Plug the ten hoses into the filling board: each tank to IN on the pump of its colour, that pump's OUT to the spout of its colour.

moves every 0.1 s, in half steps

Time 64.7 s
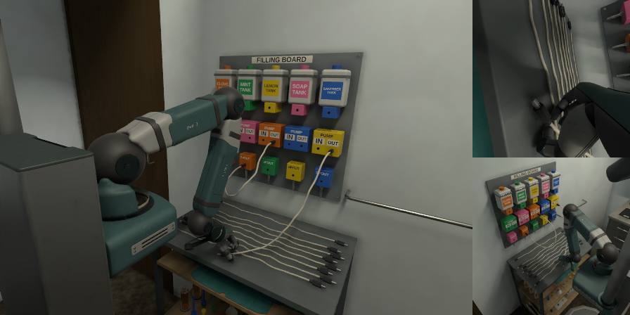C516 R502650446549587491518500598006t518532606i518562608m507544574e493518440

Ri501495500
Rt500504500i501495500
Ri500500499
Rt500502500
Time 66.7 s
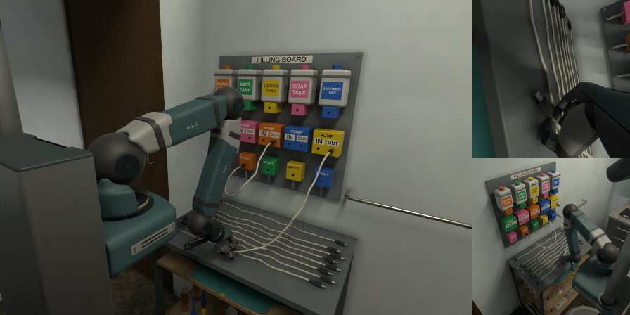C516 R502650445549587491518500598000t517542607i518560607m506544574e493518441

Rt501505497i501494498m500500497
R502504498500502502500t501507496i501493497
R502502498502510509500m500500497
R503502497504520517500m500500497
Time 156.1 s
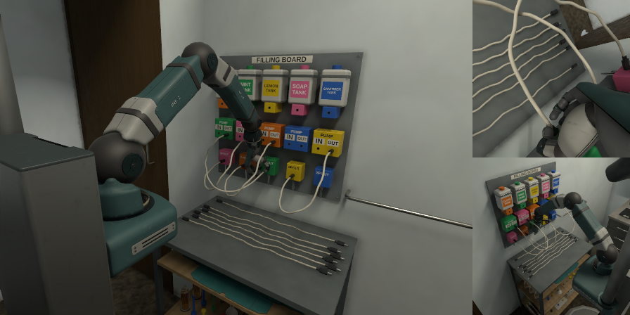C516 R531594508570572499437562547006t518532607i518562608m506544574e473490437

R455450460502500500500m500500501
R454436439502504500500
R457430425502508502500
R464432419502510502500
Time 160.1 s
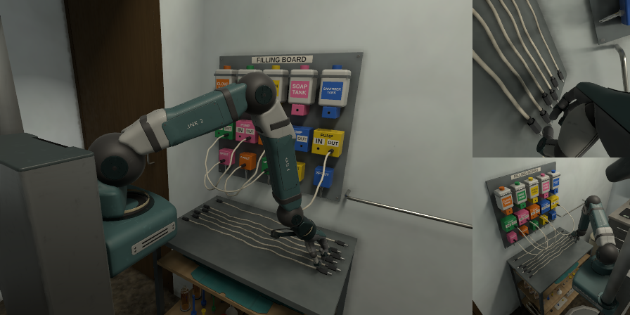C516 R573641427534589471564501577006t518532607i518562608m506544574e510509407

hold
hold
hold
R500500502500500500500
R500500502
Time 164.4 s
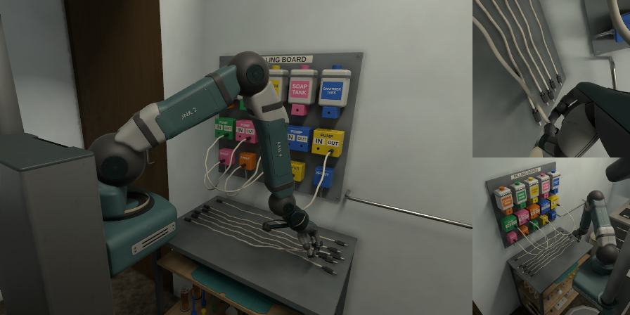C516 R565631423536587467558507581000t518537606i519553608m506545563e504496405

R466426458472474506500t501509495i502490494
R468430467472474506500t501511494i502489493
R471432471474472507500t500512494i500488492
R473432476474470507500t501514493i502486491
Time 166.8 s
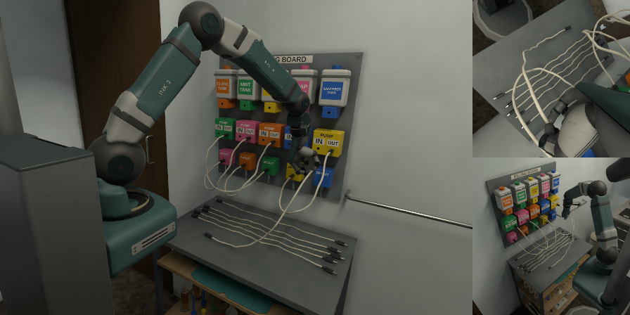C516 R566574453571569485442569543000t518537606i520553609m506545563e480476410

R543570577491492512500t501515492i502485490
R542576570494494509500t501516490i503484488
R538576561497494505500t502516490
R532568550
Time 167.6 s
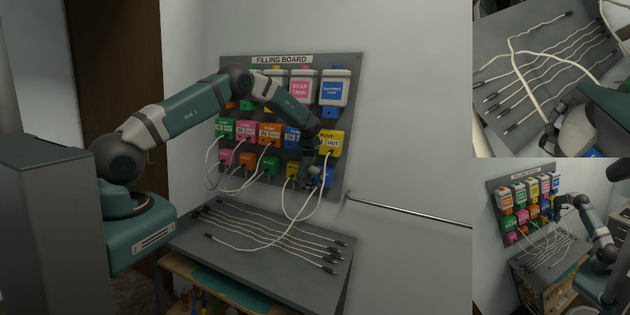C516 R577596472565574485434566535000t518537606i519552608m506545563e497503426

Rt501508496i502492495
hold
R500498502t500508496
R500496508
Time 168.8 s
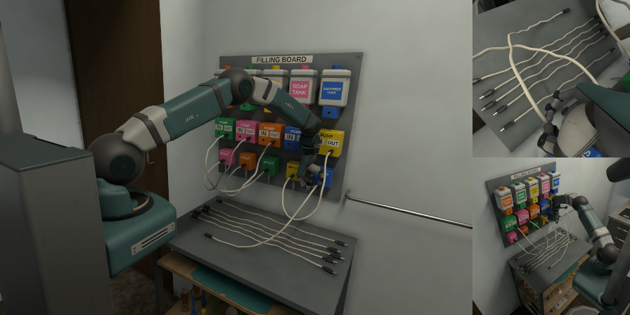C516 R579595476566574485434566535000t520536606i524552609m506545563e498506427

Rt499509496
Rt499508496i496493495m500499502
R498500498t499506497i496494496m500499503
R496500491500502500500t499505498i497495497m500499504
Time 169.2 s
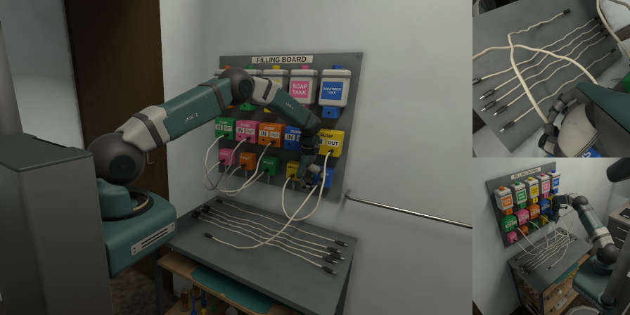C516 R578595475566574485433566535000t518536606i520553609m506544565e498506427

R494500489i500494496
R492500488t500506497i501493496m500500502
R494498490
Rt501507497i502492496m500500499
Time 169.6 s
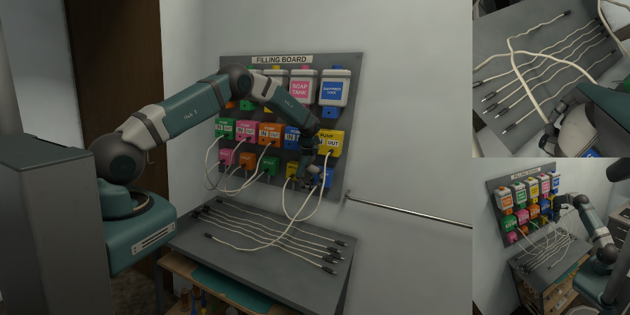C516 R577595473566574485434566535000t518536606i519553609m506544568e497503426

Rt501508496i502492495m500501498
Ri501491495m500500497
Rm500500497
Rm500501497
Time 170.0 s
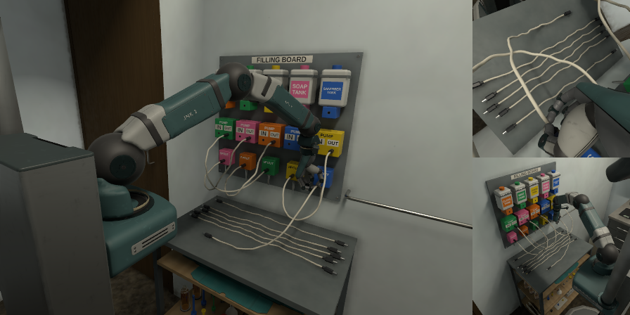C516 R577595473566574485434566535000t519536606i521553609m506544565e497503426

hold
R500500498
hold
hold
hold
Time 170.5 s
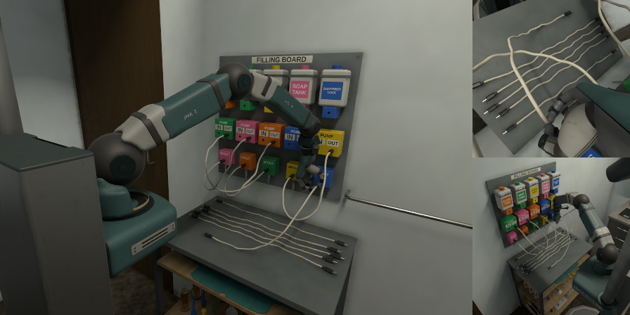C516 R577595473566574485434566535000t519536606i521553609m506545563e497503426

R500500500509500488500
R502498502515498479500
R500496502512498482500t500509496i500491494
R501496504t500510495i500490493
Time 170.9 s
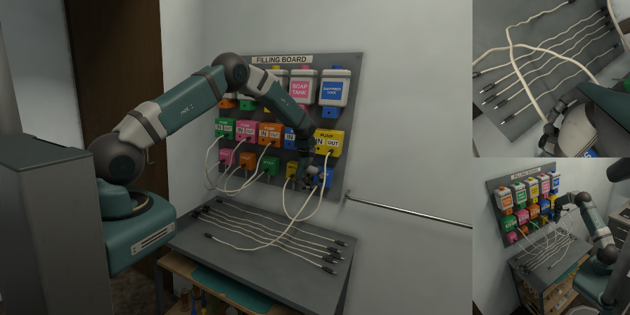C516 R577595473573567491441570540000t518536607i519552609m506545563e494498424

R505500507
R507500508t501508496i502492495
R504500509
R504500511
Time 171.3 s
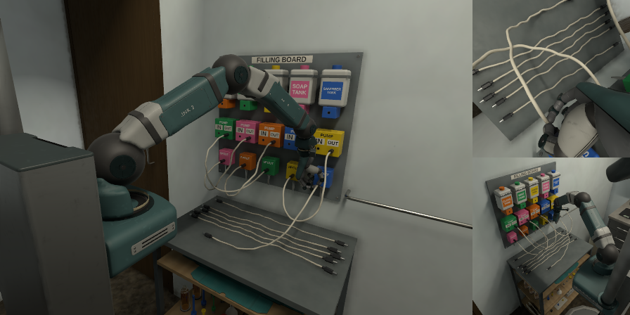C516 R579594475573568491441570540000t519536607i522553609m506545563e495499425

R505500507
R503500503
Rt500509496i499491494
Rt500511495i499489493
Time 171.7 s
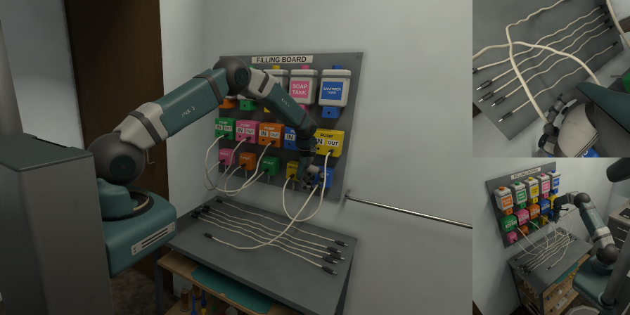C516 R579594476573568491440570540000t519536606i521553609m506545563e495499425

Rt501513493i501487491
R503502503500498500500t501514492i502486490
R507504506t502516491i503485489
R511502515t502516490i504484488
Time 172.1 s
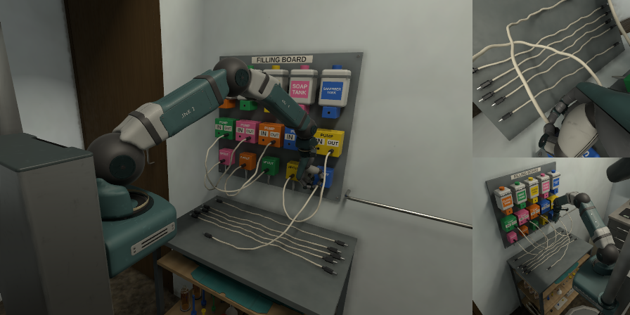C516 R579595476573568491440570539000t518537606i519552609m506545563e495500425

R514500521500498500500
R515500524t502516491
R517498524
R519498525i503485490
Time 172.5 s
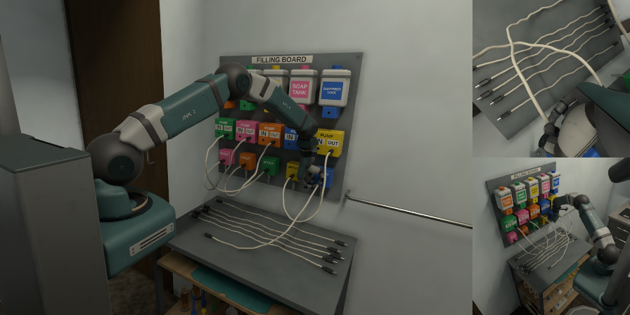C516 R580595477573568491439570539000t518537605i519552608m506545563e497503427

R521500527
R515498526
R513496527500498500500
hold
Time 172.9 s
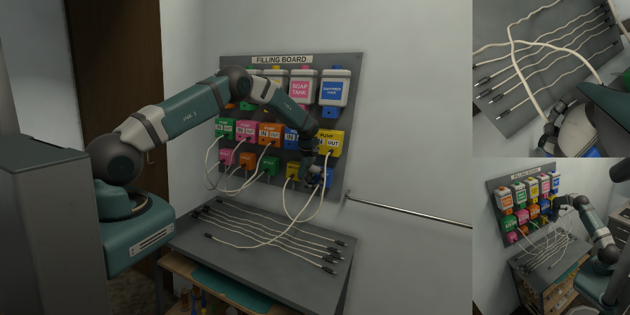C516 R581595478572568492439569538000t519536605i520552608m506545563e497505427

R513496523
R510496519500500498500
R506498511
R503498507
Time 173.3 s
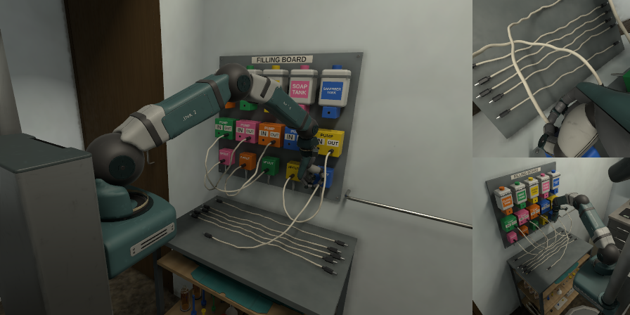C516 R581595478573568492439570538000t519536606i520552608m506545563e497504427

R500498502500502500500
R502498502
Ri503485489
hold
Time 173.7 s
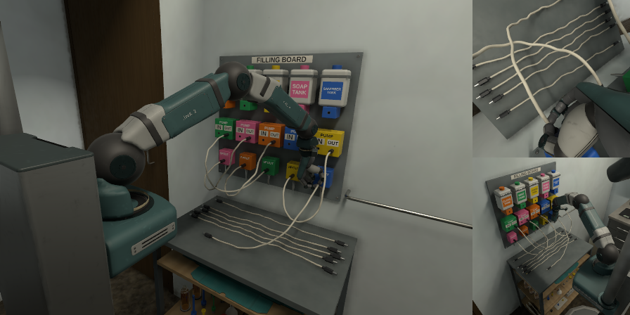C516 R581595478573568492440570539000t518536606i519552608m506545563e496503427

R503500503
hold
Rt501512494i502490493m500500502
Rt500503498i500501497m500499503
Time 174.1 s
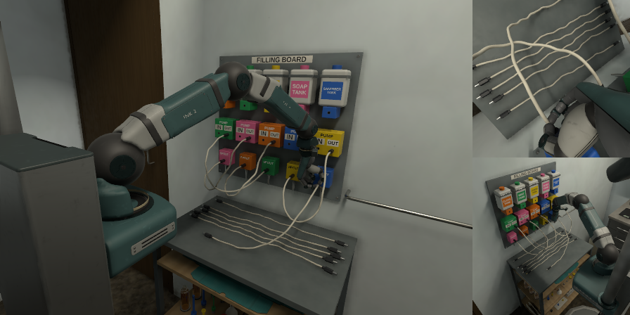C516 R581595478573568492440570538000t518536606i519552608m506545563e496503426

Rt500496500i499509499m500499509
Rt499495501i498510500m500499509
Rt499494502i499509501
R500500502t499497501i499503500m500500503
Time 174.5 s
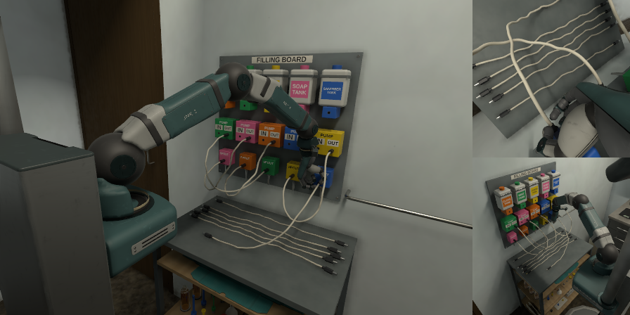C516 R581595478573568491440570539007t518532607i518563608m506544573e497503426

Rt500499500
R496498499i500499500
R481488494
R466472485
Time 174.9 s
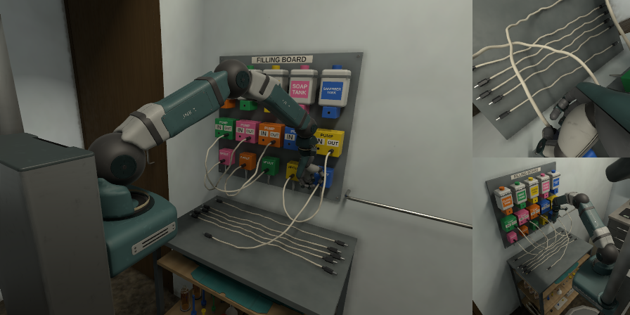C516 R579594478573568492440570539007t517531607i518563608m507544574e496501426

R457452464502506500500
R453440445504514501500
R458434430504522501500
R462434422505526503500
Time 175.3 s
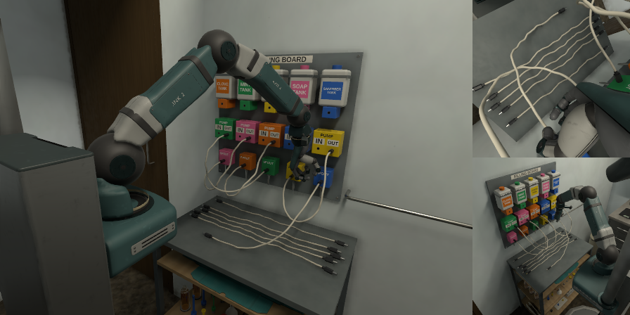C516 R570583468572568487443569545007t517531606i518563608m507544574e487486418

R462436422505530503500
R457440425507532504500
R448452436507536506500
R440464448509536506500
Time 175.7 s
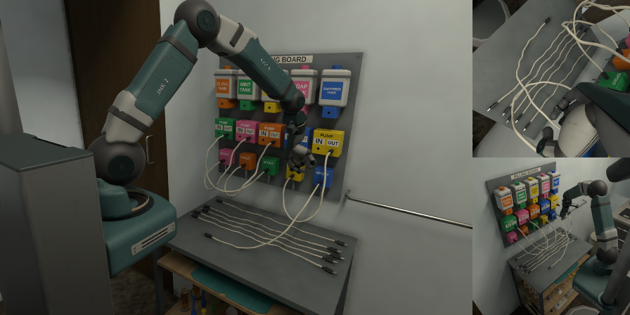C516 R559570451565571474456564563007t517531606i518563608m507544574e476473408

R436476464511536506500
R433482471511538506500
R432486475511538506500
R431488477511536506500
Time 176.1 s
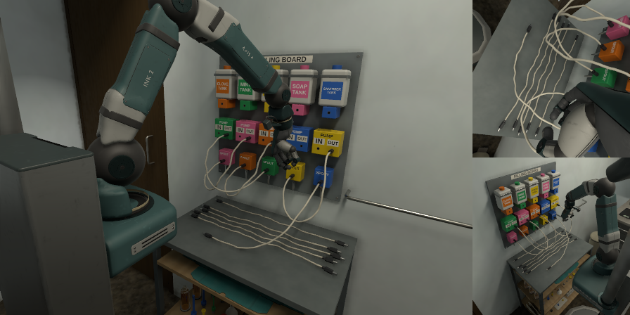C516 R544567445554576464472557578007t517531606i518563608m507544574e465466401

R429488479510536508500
R429488479510536508500
R429488477511536506500
R431488477511534506500
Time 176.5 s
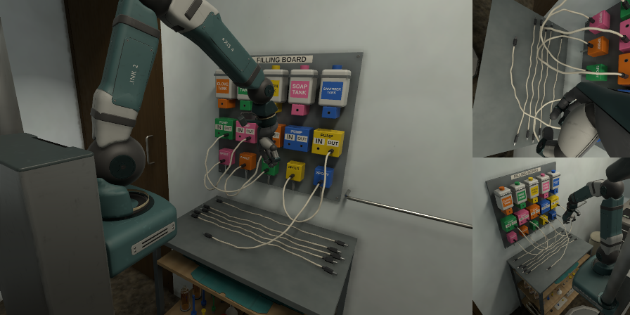C516 R529565440540582458491549587007t518531606i518563608m507544574e454461394

R431490479511534506500
R432494483513536507500
R432504492513536507500
R434516502515534507500
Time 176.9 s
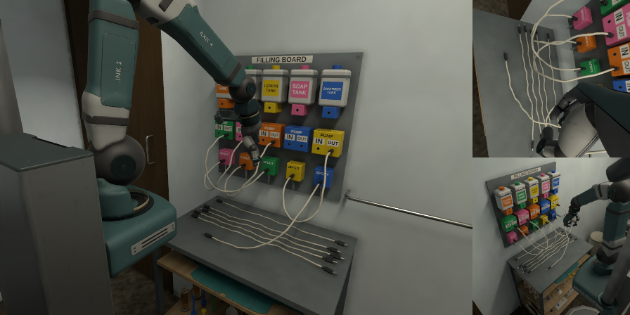C516 R514565437526587458511540591007t518531606i518563608m507544574e443459387

R435530517517534508500
R437540527517532508500
R438548534518532510500
R437550536518532510500
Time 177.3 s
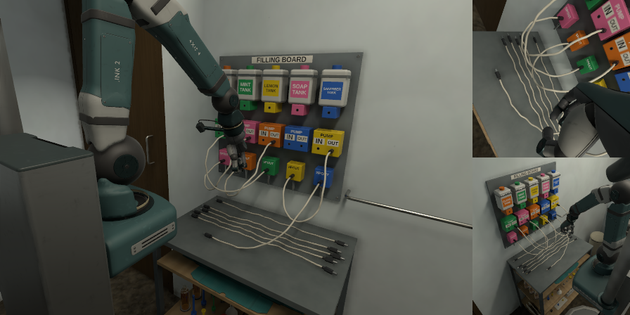C516 R501574442511593465531530590007t518531606i518563608m507544574e441459386

R435550535515532514500
R435550535513530517500
R435550537508530520500
R435550537506532522500
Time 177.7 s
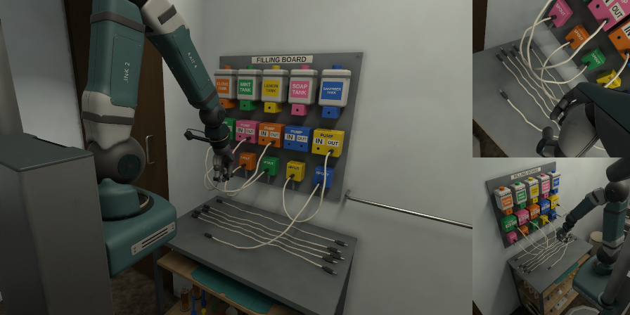C516 R488584449493596472547528584007t518531606i518563608m507544574e444460391

R437554537506532520500
R439564538509532516500
R453580537514530511500
R472592535517526508500
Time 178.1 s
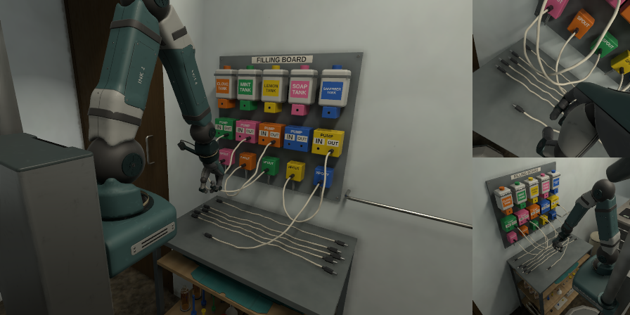C516 R477599457477596482561528574007t518531606i518563608m507544574e450463403

R493602531518522504500
R508604528516520499500
R515606526521518496500
R517606524524516495500
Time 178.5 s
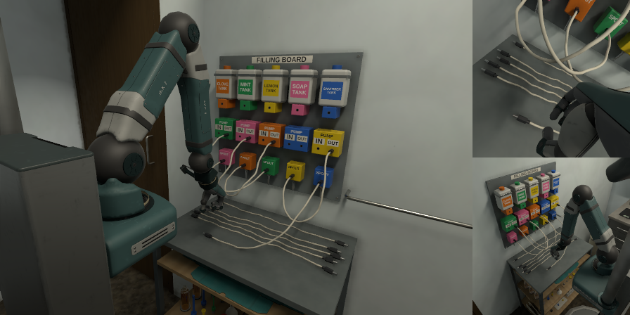C516 R478621463476597498571519568007t518531606i518563608m507544574e463476425

R518604522528514492500
R518600522531514490500
R517590518528512492500
R514574513522510494500
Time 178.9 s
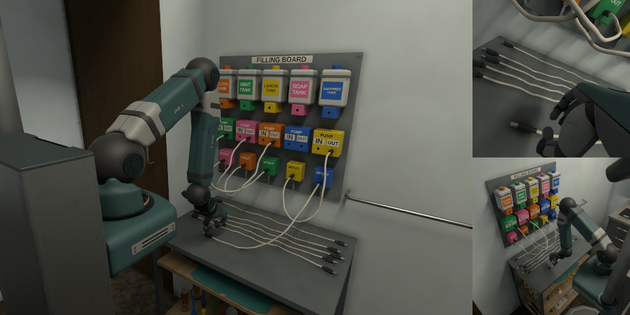C516 R481640468481597518578503563007t518531606i518563608m507544574e474499444

R509544508
R505516503504502499500
hold
hold
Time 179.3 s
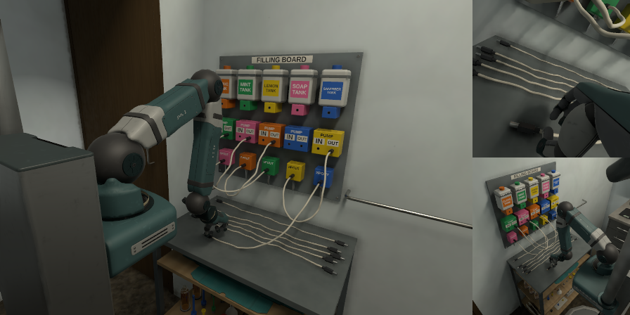C516 R482644469482596522579500561007t518531606i518563608m507544574e477507447

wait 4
R502500500
hold
hold
hold
R496518501
R491538502500498500500
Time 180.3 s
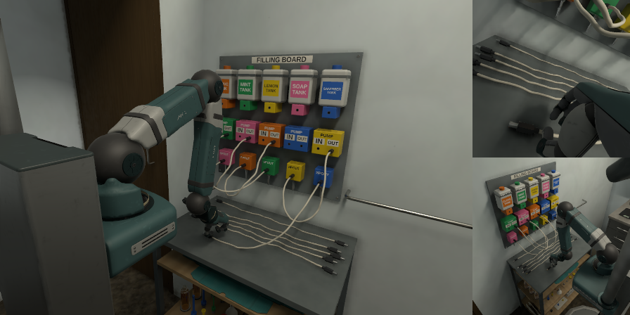C516 R482645469483596522579500561007t518531606i518563608m507544574e477508448

R491540504500496500500
R493528505
R498514502
hold
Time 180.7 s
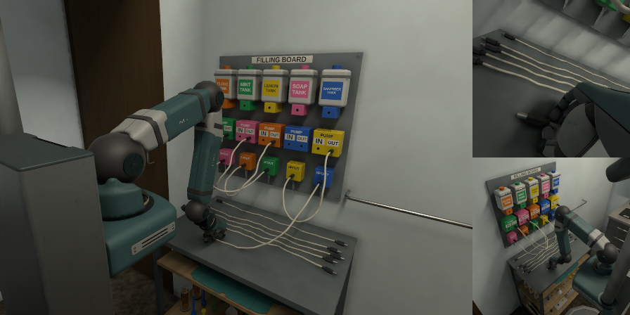C516 R481651470482596522578500563007t518531606i518563608m507544574e478515451

R500502500
hold
Rt500505500i501495500
hold
Ri501495500
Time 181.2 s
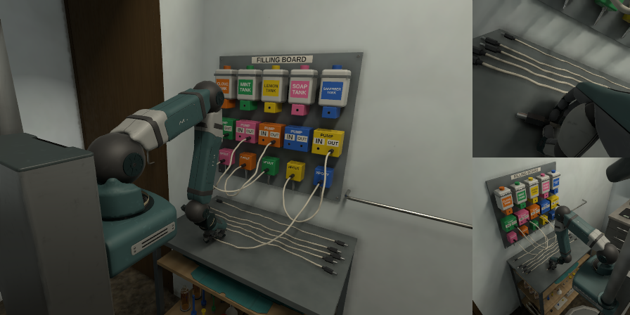C516 R481651470482596522578500563002t518534606i519559608m507544574e478515451

Ri500495500
Ri500495500
Rt499497500i500495500
Rt500497500i501495499
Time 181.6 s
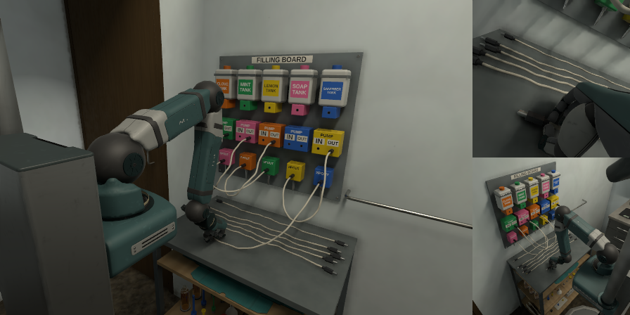C516 R481651470482596522578500563000t518535606i519555608m507544574e478515451

Ri501495499
Ri501495499
Ri500499500
Rt500507497i501495496m500500499
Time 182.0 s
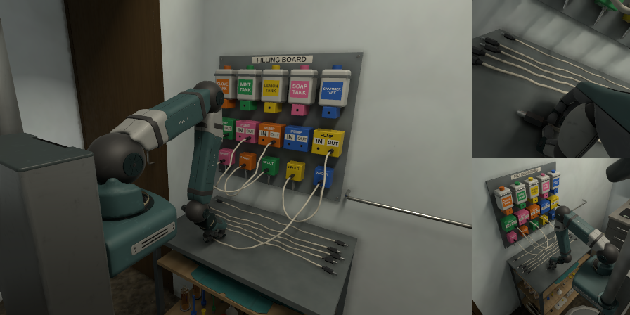C516 R481651470482596522578500563000t518533606i519552608m507544574e478515451

Rt501513494i502490493m500500497
Rt501517492i503486490
R500492500t501512494i502489493m500500497
R498484498t500507497i501492496m500500497
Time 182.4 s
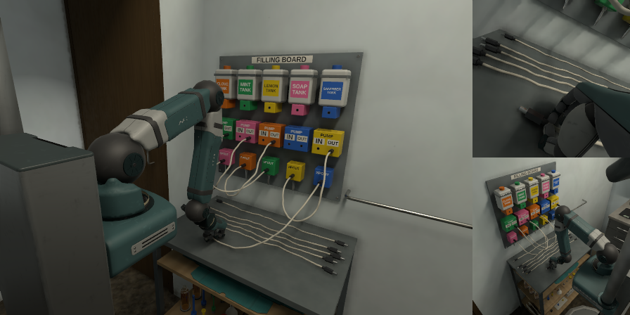C516 R481651470482596522578500563000t518535606i519551608m507544571e477514451

R499472496i501493496m500500497
R497460495i500492496m500500497
R497446495m500500497
R495442495i502492495m500500497
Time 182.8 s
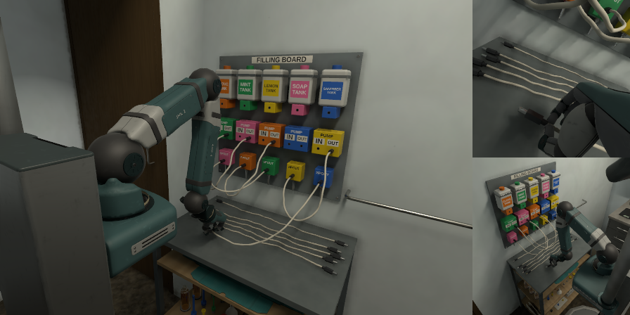C516 R480641469482596522578500563000t518535606i519551608m507544566e476506447

R497460495m500500497
R498484498m500500497
Rm500501498
hold
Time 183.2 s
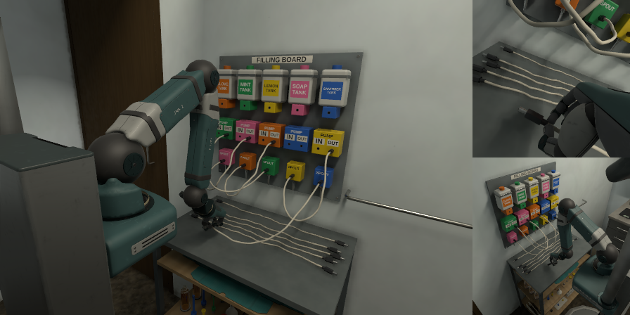C516 R480638469482596522578500563000t518535606i519551608m507544563e474501445

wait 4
R498500500
hold
hold
hold
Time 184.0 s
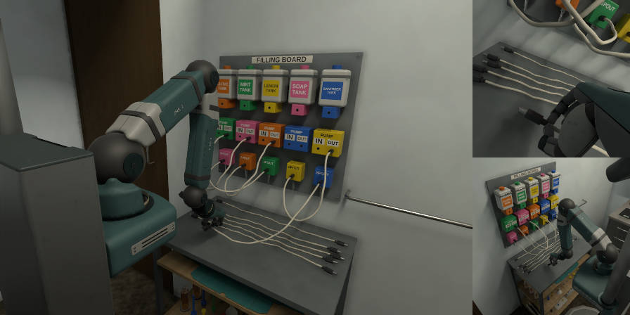C516 R480638469482596522578500563000t518535606i519551608m507545563e474501445

R506474491492508509500
R510446484484516519500
R513430478478520524500t501509496i502491495
R513428476477520524500
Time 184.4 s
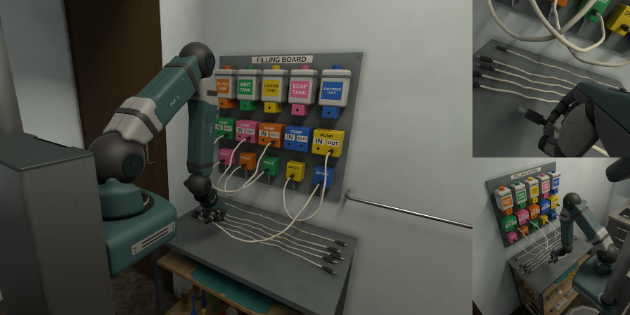C516 R481629466473595515582514555000t518535606i519551608m507545563e471488436

R514422474479524522500t501511495i502490493
R515412470483528521500t501512494i503489492
R516402465488532520500t501514493i503487491
R517396461490534516500t501515492i503486490
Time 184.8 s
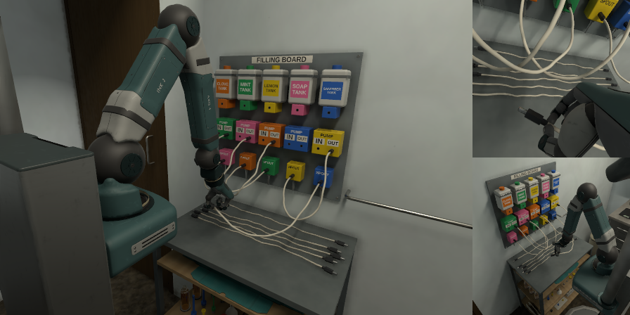C516 R483611460461592511587533536000t518535606i519551608m507545563e463471417

R517394459495534515500t502517490i504485488
R517394461497536512500
R521398461500536510500
R526400463500536508500
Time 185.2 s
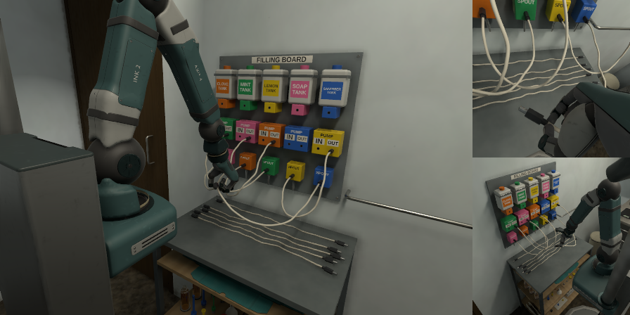C516 R486589452457588520590541512000t518535606i519551608m507545563e449461395

R536404465503538507500
R546410469505538503500
R553416473511536498500
R556422475513536495500
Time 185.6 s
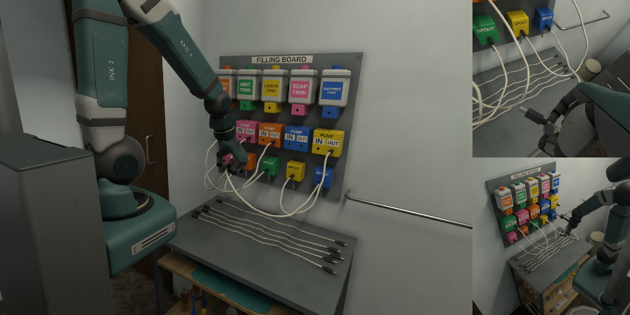C516 R493573447461586532590544492000t518535606i519551608m507545563e436459381

R558426476516534491500
R558428476517532489500
R562426477517532489500
R567426482516534491500
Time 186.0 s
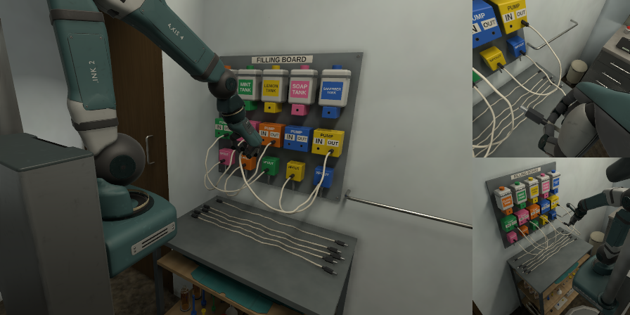C516 R507555442479583552588540473000t518536606i519551608m507545563e427460375

R578436498515532495500t501515492i503486490
R588450517513528497500t502516491i504485489
R594476541510520500500
R592500559508514502500
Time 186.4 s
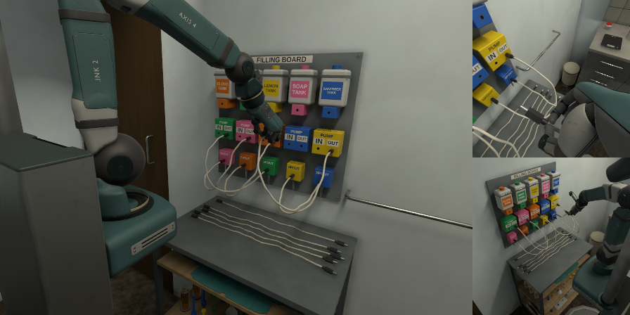C516 R524544446492577563582541460000t518536606i519551608m507545563e433459380

R585518570505508505500
R580528577500504510500
R573536579495502513500
R568544582493500515500
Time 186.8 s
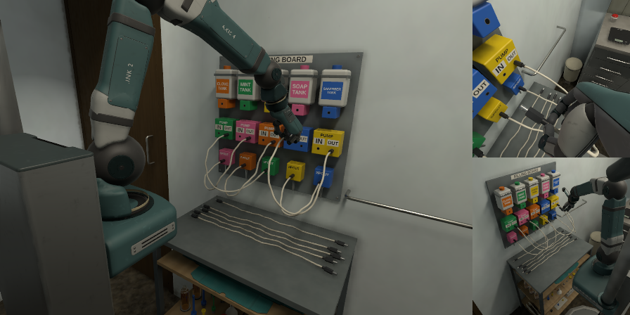C516 R541549461488577563577547457000t518536606i519551608m507545563e455461394

R560554582490498516500
R552560581490494516500
R542556572489494514500
R532546558491496512500
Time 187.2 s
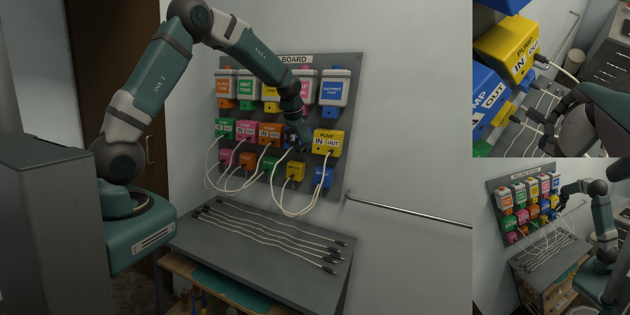C516 R552561477477579557572553455000t518536606i519551608m507545563e474472409

R518526532
R506508511
Rt501515492i503486490
Rt500510495i502490493m500501499
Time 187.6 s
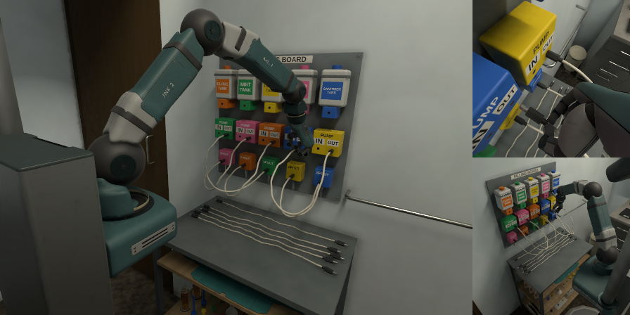C516 R554564481475579555571554455000t518536606i519551608m507545563e478477413

Rt501508497i502492495
hold
hold
R503500507
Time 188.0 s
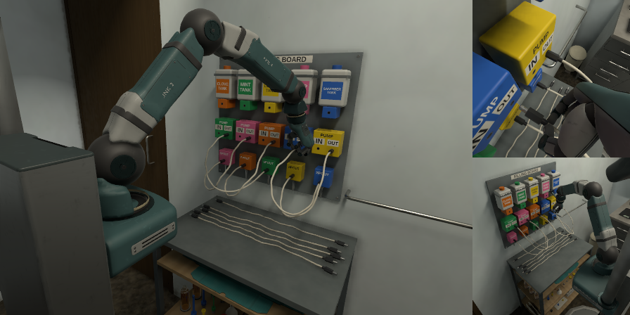C516 R554564481475579555571554455000t518535607i519551608m507546562e478476413

R505500515m500499501
R507502516500500502500
R504500511
R506498510
